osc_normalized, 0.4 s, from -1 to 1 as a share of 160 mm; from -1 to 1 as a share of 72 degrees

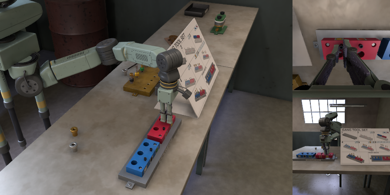R 826 73 71, 0 0 -100, -1 -100 0, 8. Base. Camera 1118 -765 767, -34 75 -56, 91 41 -1

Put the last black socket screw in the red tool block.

[-0.001, 0.002, -0.027, 0.000, 0.000, 0.000, 1.00, 0.000, 0.000, 0.000]
